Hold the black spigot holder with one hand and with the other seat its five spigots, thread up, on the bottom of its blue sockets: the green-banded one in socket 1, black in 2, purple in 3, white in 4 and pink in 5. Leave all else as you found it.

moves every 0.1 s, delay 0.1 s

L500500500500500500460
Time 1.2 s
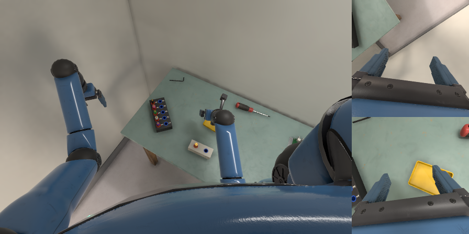C561 R542694366498581559599507493094e546651252 L403667358500600500403500475094e425633286

R494499498502499500500 L507501502501502500460
R485498496504497500500 L517503504502505499460
R475499492507496501500 L528506507504508498500
R466499489510495501500 L537509510505511498460
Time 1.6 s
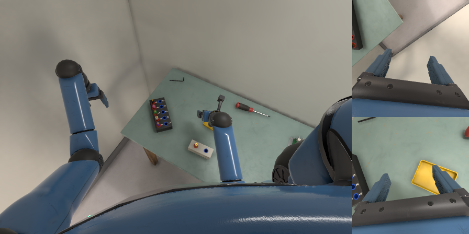C561 R537693365497578562600508496094e546650250 L408668360501600502402501480074e427634285

R462500488511494500500 L543512511505513499460
R460501488511493500500 L544513511506514499474
R460502489512493501500 L544514511506513498500
R461503489512494501500 L543516512506513498500
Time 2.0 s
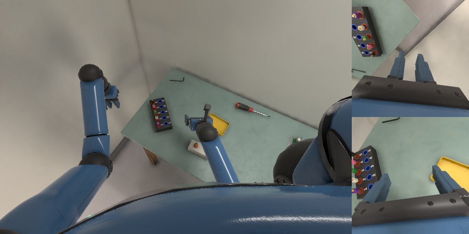C561 R520694360490567574600507506094e551649242 L426673365504599510400504500026e433637283

R461504488511494500500 L543517512507513499500
R460505488511494500500 L543517511507513499500
R460506488512494500500 L543519511507513499500
R460507488512494500500 L543520512507513500500
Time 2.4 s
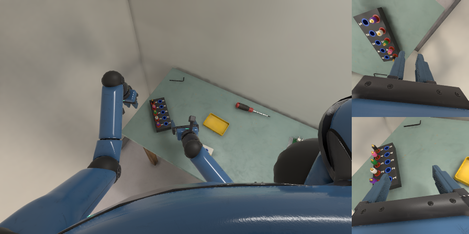C561 R503696355484553583599505516094e558648242 L446681370509598518402505521026e440638281

R462508488511495500500 L541519511507512500500
R466509489510496500500 L537518510506511500500
R472507491509496500500 L530516508505509500500
R480505494507497500500 L522512507504506500500
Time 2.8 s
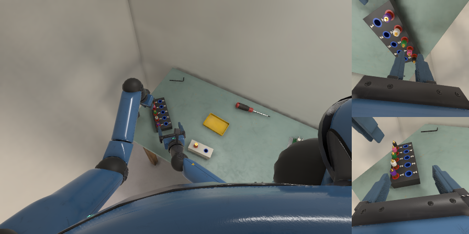C561 R486700349478539590597501524094e559649250 L463690374512596525408502538026e446639280

R488503496 L513507504503504500500
R495501498 L505502501
hold
hold
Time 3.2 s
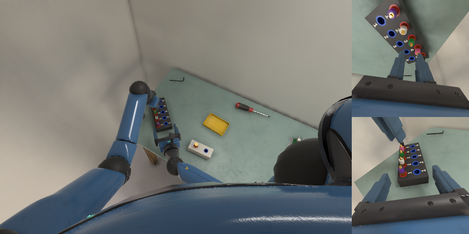C561 R482701348476534591597500525094e557650253 L468693376513595528410500543026e448638280

hold
L500499500
R500499500e502504499 Le500504501
Re503508498 L500499500e500508501
Re504512497 Le500512501
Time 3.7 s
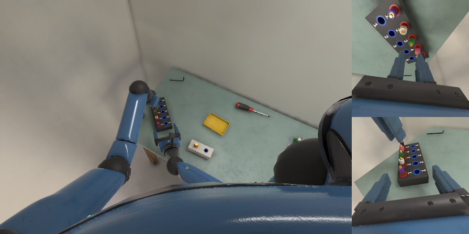C561 R482699348476535591597500525094e557649253 L468691376513595528410500543026e448638280

Re505514497 Le500514501
Re505516496 L500499500e501516502
R501499500501500500500e505517496 Le501517503
Re505518497 Le501518503
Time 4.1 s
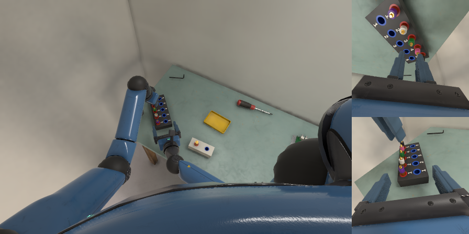C561 R482692348476535591597500525094e559648252 L468684376513595528410500543026e448637281

Re504518497 Le501517503
Re503517498 L500500500e501516503
Re502515498 Le501514503
R500500500e502513499 L500500500e501511503
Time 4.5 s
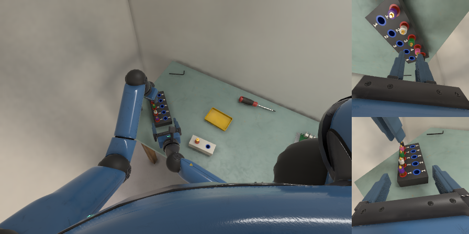C561 R482684348476534591597500525094e561648251 L468676376513595528410500543026e448636282

Re501509499 Le501508503
hold
hold
hold
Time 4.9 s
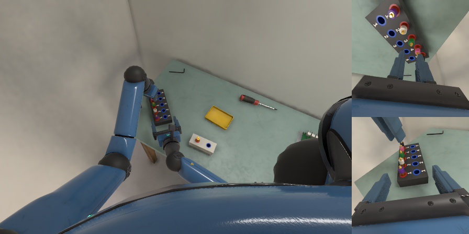C561 R482681348476534591597500525094e562649250 L468673376513595528410500543026e448637283

hold
R499509504 L500506499
R498518508 L500510499
R497520508 L500510499
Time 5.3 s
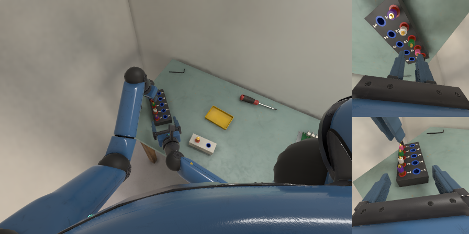C561 R482684350476534591597500525094e561649251 L468675376513595528410500543026e448637283

R497518507 L500508499
R498515507 L500508499
R499513507 L500507499
R499511506 L500505500
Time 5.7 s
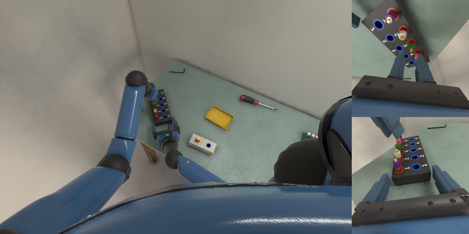C561 R481691353476534591597500525094e557650253 L468678375513595528410500543026e448638281

R499509505500500500493 L500504500
R499506504
R499504502 L500501500
hold
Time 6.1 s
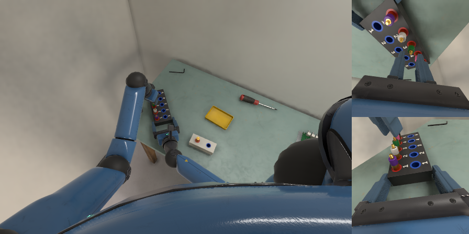C561 R480695355476534591597500525092e554650254 L468680375513595528410500543026e448638281

hold
R500501500499500500490
hold
hold
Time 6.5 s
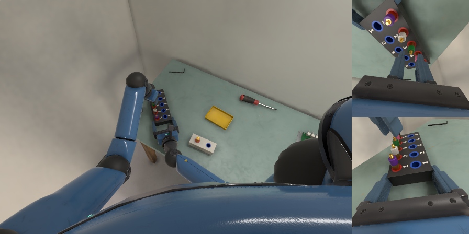C561 R480695355476534591597500525090e554650255 L468680376513595528410500543026e448638281

hold
L500509500
L500518500
L500519500
L500515500500500500486
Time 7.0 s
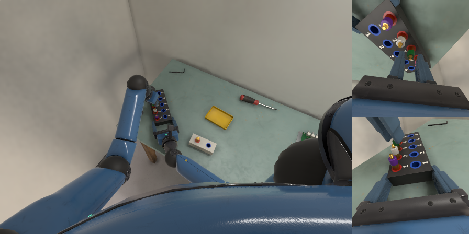C561 R480695355476534591597500525090e554650255 L468685376513595528410500543026e448638281

L500509500
L500504500
hold
hold
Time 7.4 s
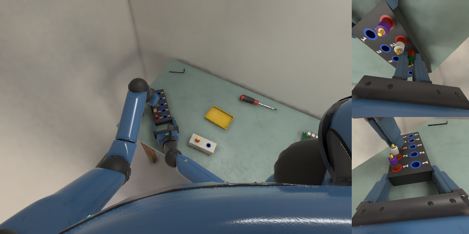C561 R480695355476534591597500525090e554650255 L468688376513595528410500543015e448638281

L500500500500500500492
hold
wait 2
L500497500
L500491500
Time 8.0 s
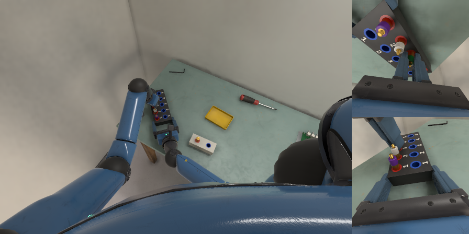C561 R480695355476534591597500525090e554650255 L468688376513595528410500543015e448638280

L500483500
L500478500
L500475499
L501474498
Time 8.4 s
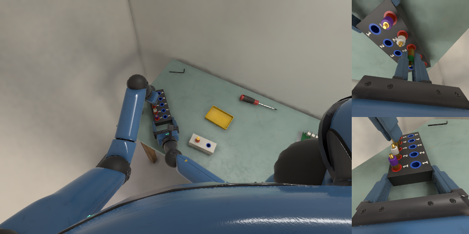C561 R480695355476534591597500525090e554650255 L468682376513595528410500543015e448638281

L508476492
L519481482
L526489474
L529498471
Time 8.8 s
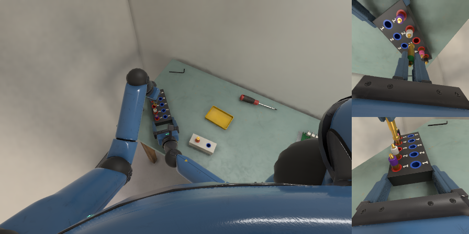C561 R480695355476534591597500525090e554650255 L472672371513595528410500543015e450639280

L524509475
L516518484
L508520492
L503516497
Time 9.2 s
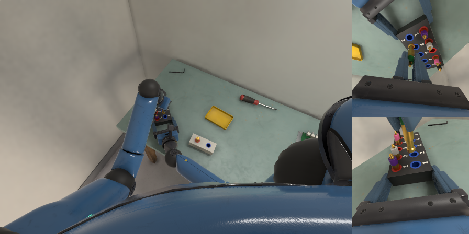C561 R480695355476534591597500525090e554650255 L482675361513595528410500543015e452642272

L501510499
hold
hold
hold
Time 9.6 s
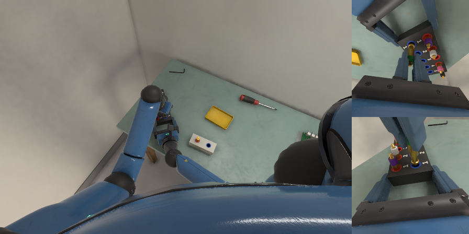C561 R480695355476534591597500525090e554650255 L483680360513595528410500543015e452643270

L500501501
L500502501
L500503500
L500505500
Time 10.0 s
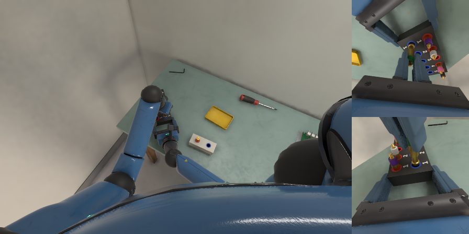C561 R480695355476534591597500525090e554650255 L483680360513595528410500543015e452643270

L500509500
L500512500
L500513500
L500511500
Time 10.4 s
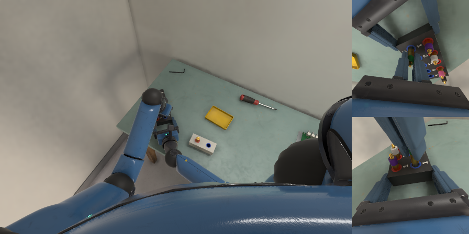C561 R480695355476534591597500525090e554650255 L483685360513595528410500543015e452644269

L500509500
L500506500
hold
L500501500
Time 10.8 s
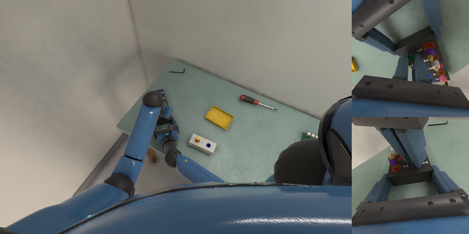C561 R480695355476534591597500525090e554650255 L483688360513595528410500543015e451644268

hold
hold
L500501500500500500511
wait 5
L500497500
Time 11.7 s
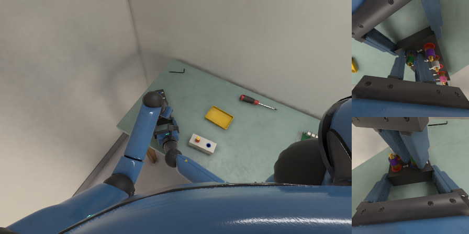C561 R480695355476534591597500525090e554650255 L483689360513595528410500543026e451644268

L500491500
L500485501
L500480501
L497481505
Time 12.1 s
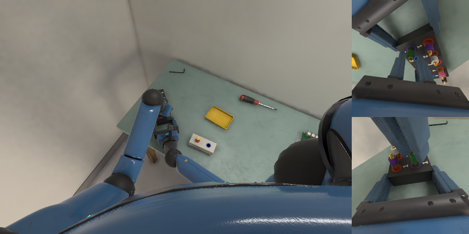C561 R480695355476534591597500525090e554650255 L483684360513595528410500543026e452644269

L491486514
L485492525
L481494534
L478496538
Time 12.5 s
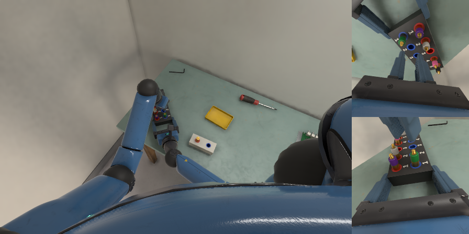C561 R480695355476534591597500525090e554650255 L479678368513595528410500543026e452641275

L477498538
L477500538
L477501539
L480503533
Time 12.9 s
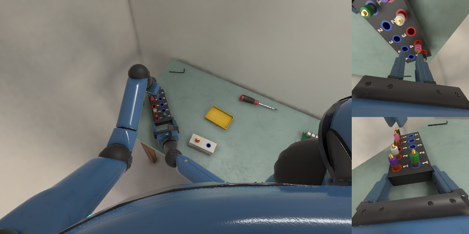C561 R480695355476534591597500525090e554650255 L469678385514595528410500543026e449633289

L487505522
L493505511
L497502504
hold
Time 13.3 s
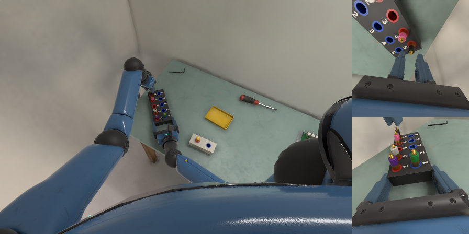C561 R480695355476534591597500525090e554650255 L463680394514595528410500543026e447625298

hold
L500509500
L501518500
L501518500
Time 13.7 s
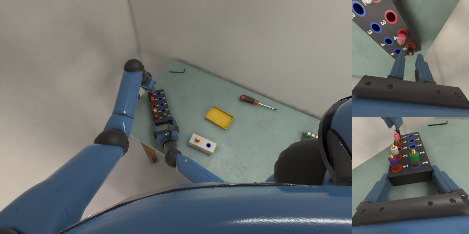C561 R480695355476534591597500525090e554650255 L463683394513595528410500543026e447625298

L500514500500500500487
L500509500
L500504500
hold
